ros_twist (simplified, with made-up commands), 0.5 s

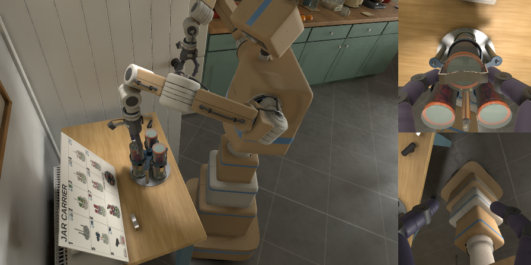R 297 -201 286, 0 0 -100, -75 -66 0, 64, tips 0 -41 146, 0 40 147. L 467 187 198, -1 0 -100, 50 -87 -1, 53, tips 0 33 145, 0 -36 146. Base. Camera 272 860 955, -5 -71 -70, -99 -3 10

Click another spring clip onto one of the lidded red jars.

right_twist: {linear: {x: -0.001, y: 0.000, z: 0.000}, angular: {x: 0.00, y: 0.00, z: 0.00}}
right_gripper: {position: 0.064}
right_thumb: {thumb_x: 0.000, thumb_y: 0.000, thumb_z: 0.000}
right_index: {index_x: 0.000, index_y: 0.000, index_z: 0.000}
left_twist: {linear: {x: 0.000, y: 0.001, z: 0.006}, angular: {x: 0.00, y: 0.00, z: 0.00}}
left_gripper: {position: 0.038}
left_thumb: {thumb_x: 0.000, thumb_y: 0.000, thumb_z: 0.000}
left_index: {index_x: 0.000, index_y: 0.000, index_z: 0.000}
cmd_vel: {linear: {x: 0.000, y: 0.000}, angular: {z: 0.000}}
